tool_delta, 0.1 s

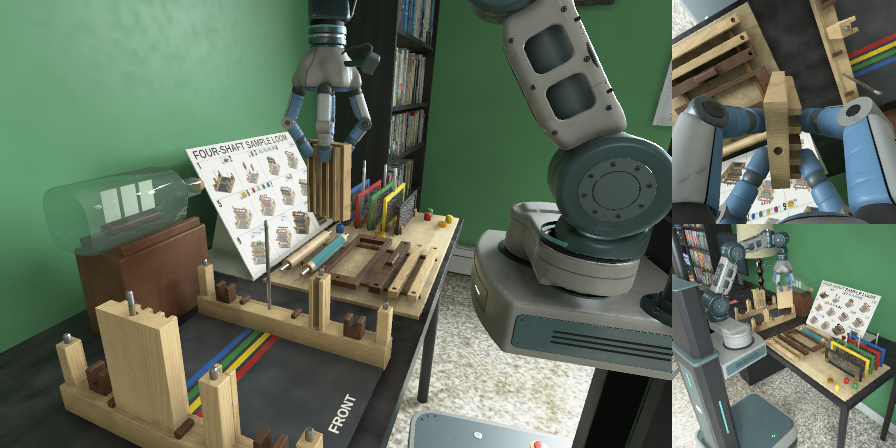R -15 98 660, 1 100 1, -100 0 5, 39, tips 0 -29 155, 29 0 156, 0 30 156, -27 0 155. Base. Camera 388, 1 33 94, 100 -2 0

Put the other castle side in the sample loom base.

R542532482499501482485t500530483i454500467m500454467r544500468 B500500500
